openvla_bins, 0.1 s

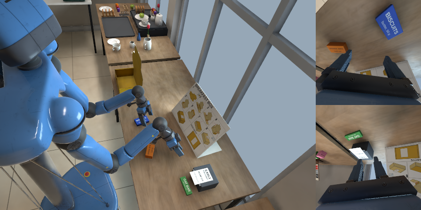R 123 256 1157, 50 71 48, -7 -53 85, 32. L -67 92 1368, 22 76 61, 36 -64 68, 94. Base. Camera 1971, 9 -68 -73

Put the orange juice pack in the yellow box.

128 127 128 129 128 128 88 130 140 122 124 148 145 254 128 128 128
